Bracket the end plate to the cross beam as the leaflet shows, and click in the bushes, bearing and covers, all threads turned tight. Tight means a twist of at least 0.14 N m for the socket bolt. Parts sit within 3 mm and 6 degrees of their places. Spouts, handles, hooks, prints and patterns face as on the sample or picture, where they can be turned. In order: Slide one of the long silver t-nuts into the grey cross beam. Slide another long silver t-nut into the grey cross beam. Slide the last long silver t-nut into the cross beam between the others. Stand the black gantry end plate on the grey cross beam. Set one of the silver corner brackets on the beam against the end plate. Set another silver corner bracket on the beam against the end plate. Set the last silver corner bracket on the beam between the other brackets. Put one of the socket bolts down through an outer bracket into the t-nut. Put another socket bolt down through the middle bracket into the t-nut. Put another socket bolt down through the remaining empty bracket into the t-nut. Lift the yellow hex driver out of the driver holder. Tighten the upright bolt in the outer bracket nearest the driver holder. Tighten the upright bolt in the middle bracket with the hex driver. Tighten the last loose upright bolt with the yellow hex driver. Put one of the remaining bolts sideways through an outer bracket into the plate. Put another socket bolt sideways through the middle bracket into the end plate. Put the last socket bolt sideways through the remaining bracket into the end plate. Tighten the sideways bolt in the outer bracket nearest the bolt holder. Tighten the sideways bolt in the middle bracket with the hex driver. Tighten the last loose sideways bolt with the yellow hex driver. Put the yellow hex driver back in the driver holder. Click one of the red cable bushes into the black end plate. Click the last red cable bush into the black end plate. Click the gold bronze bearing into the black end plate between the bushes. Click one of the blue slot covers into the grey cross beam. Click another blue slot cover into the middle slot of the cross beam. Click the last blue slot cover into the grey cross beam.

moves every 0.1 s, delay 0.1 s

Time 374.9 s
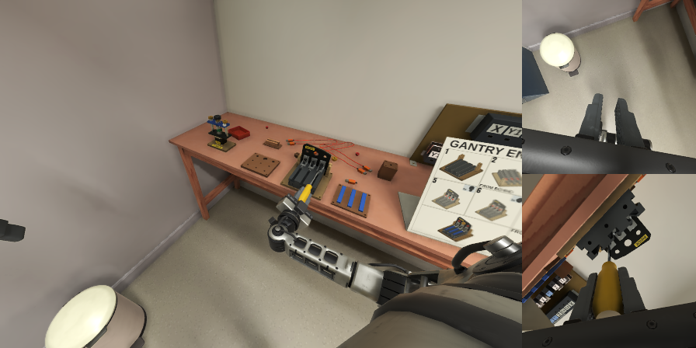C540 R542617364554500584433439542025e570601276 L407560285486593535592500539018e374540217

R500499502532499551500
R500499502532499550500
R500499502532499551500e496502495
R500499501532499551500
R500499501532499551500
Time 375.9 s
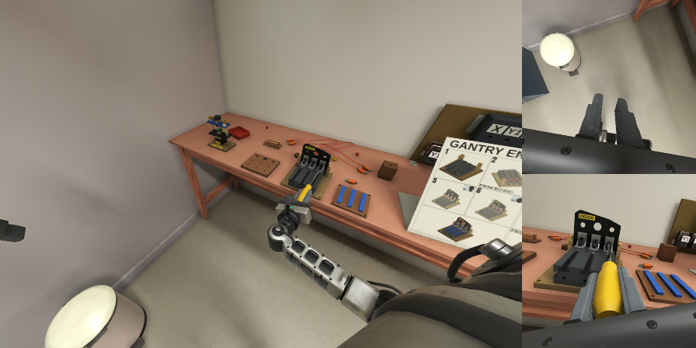C540 R542616364554499584581473448025e563605267 L407560285486593535592500539018e374540217

R501500501532500551500
R501500501532500551500
R501500501530500548500
R500500499520500531500
R498500498508500513500
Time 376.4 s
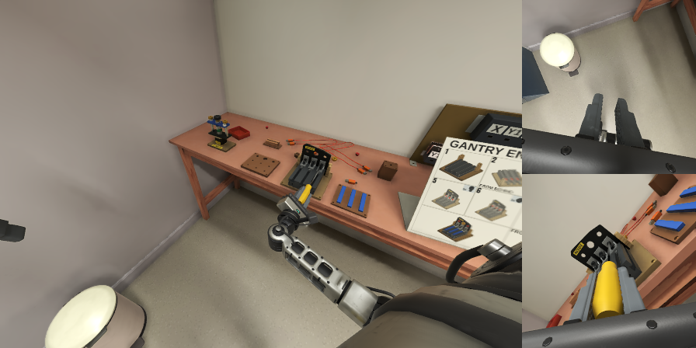C540 R543616364554500584561568461025e561606265 L407560285486593535592500539018e374540217

R497500496
R496500494499500497500
R496500494488500479500
R496500494476500460500
R499500499469500451500e506498506
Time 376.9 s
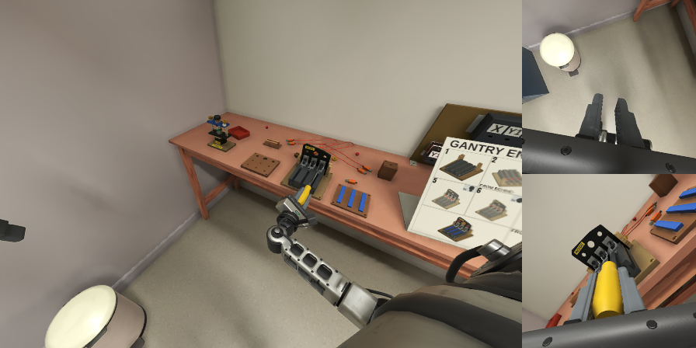C540 R542616363554499584571555455025e560606264 L407560285486593535592500539018e374540217

R500500501468501450500
R500499501468500450500
R499500500468500449500
R499500500469500449500
R500500501469500449500
